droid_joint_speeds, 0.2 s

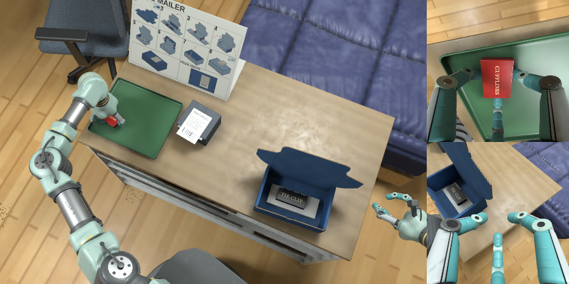R joints 81 46 -69 65 -90 84 -138, 653 -247 923, 28 67 -69, 67 -65 -36, 40, tips 0 -28 147, 24 14 147, -24 14 147. L joints 56 77 -60 64 116 -102 -130, 401 667 759, 0 0 -100, 84 55 0, 55, tips 0 34 146, 31 -18 146, -31 -18 146. Torso joints 249. Base. Camera 186 29 2052, 27 21 -94, 61 -79 0

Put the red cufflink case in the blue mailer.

[0.00, 0.00, 0.00, 0.00, 0.00, 0.00, 0.00, 0.72, 0.000, 0.000, 0.000, 0.000, 0.000, 0.000, 0.000, 0.000, 0.000, -0.01, 0.01, 0.00, 0.02, 0.00, 0.00, 0.01, 0.72, 0.000, 0.000, 0.000, 0.000, 0.000, 0.000, 0.000, 0.000, 0.000, 0.000, 0.000, 0.000, 0.00]
